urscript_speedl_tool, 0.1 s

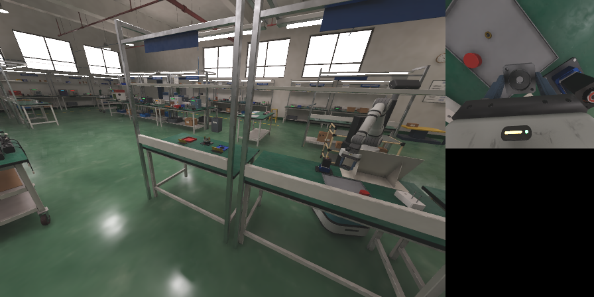R 1020 546 1064, -14 99 -9, -48 1 88, 66. Base. Camera 1492, 1 37 93, 100 -3 0

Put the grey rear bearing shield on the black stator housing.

speedl(in_tool([0.026, 0.114, -0.060, -0.09, 0.00, 0.68]), a=5)
rq_move(126)
set_base([0.000, 0.000, 0.00])
